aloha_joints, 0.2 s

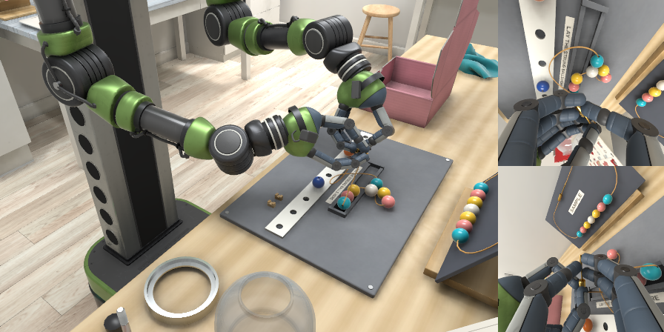R joints -12 -2 84 123 -46 28, 618 -2 111, 83 47 -29, 4 -58 -81, 0, tips 0 -7 146, 12 8 147, -12 7 147. L joints -16 4 101 -2 -46 -147, 606 29 86, 29 -42 -86, 96 16 24, 0, tips 0 8 128, 12 -3 129, -12 -9 132. Torso joints 648. Base. Camera 824 -615 523, -49 65 -59, 80 60 0
[-0.275, 0.078, 1.759, -0.028, -0.796, -2.568, 0.00, 0.000, 0.008, 0.128, 0.012, -0.003, 0.129, -0.012, -0.009, 0.132, -0.201, -0.027, 1.459, 2.154, -0.805, 0.488, 0.00, 0.000, -0.007, 0.146, 0.012, 0.008, 0.147, -0.012, 0.007, 0.147, 0.648, 0.000, 0.000, 0.000]

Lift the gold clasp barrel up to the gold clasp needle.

[-0.275, 0.078, 1.759, -0.028, -0.796, -2.568, 0.00, 0.000, 0.007, 0.128, 0.012, -0.003, 0.130, -0.012, -0.005, 0.130, -0.204, -0.028, 1.459, 2.157, -0.803, 0.485, 0.00, 0.000, 0.002, 0.141, 0.012, 0.002, 0.144, -0.012, 0.000, 0.143, 0.648, 0.000, 0.000, 0.000]
